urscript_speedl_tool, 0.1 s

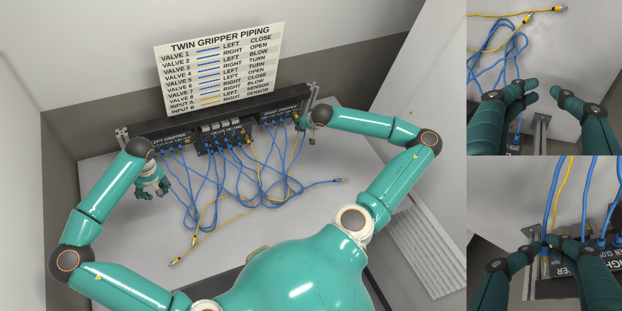R 300 967 822, 1 86 52, -100 1 1, 6, tips 0 -12 145, 12 10 146, -12 12 146. L -229 927 502, -1 100 0, -85 0 -53, 15, tips 0 17 146, 12 -16 146, -12 -15 147. Base. Camera 1128, 2 82 58, 100 -2 0

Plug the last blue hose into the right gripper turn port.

speedl(in_tool([-0.088, 0.054, -0.012, -0.07, 0.03, -0.08]), a=5) # right
rq_move(255) # right
set_thumb([0.000, 0.000, 0.000]) # right
set_index([0.000, 0.000, 0.000]) # right
set_middle([0.000, 0.000, 0.000]) # right
speedl(in_tool([0.000, 0.000, 0.000, 0.00, 0.00, 0.00]), a=5) # left
rq_move(224) # left
set_thumb([0.000, 0.000, 0.000]) # left
set_index([0.000, 0.000, 0.000]) # left
set_middle([0.000, 0.000, 0.000]) # left
set_base([0.000, 0.000, 0.00])
